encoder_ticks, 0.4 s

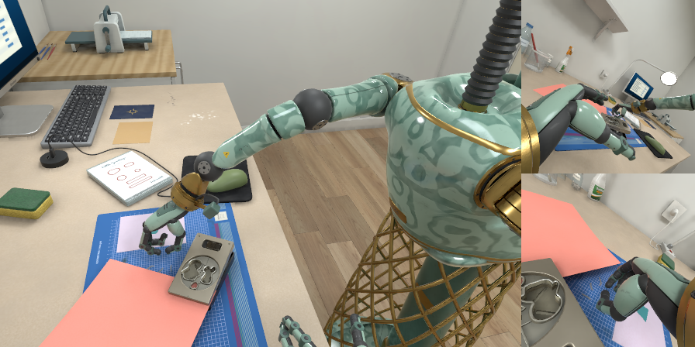R joints 101 -23 -27 53 -107 21 153, 575 -64 24, 2 23 -97, 100 -7 0, 1, tips 15 30 90, 15 49 92, 5 36 63. L joints 122 69 4 101 55 -64 -81, 363 200 137, -2 -100 -8, -99 4 -16, 81, tips 13 10 103, 18 -89 104, 3 -89 105. Torso joints 592. Camera 525 432 568, -22 -78 -58, -97 23 5
3195,1786,1746,2646,828,2289,3793,1,15,30,90,15,49,92,5,36,63,3431,2837,2094,3198,2677,1319,1126,81,13,10,103,18,-89,104,3,-89,105,592

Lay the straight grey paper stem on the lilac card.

3208,1787,1764,2669,840,2280,3765,1,15,30,90,15,49,91,5,37,62,3430,2837,2094,3198,2677,1319,1126,81,13,10,103,18,-89,104,3,-89,105,592
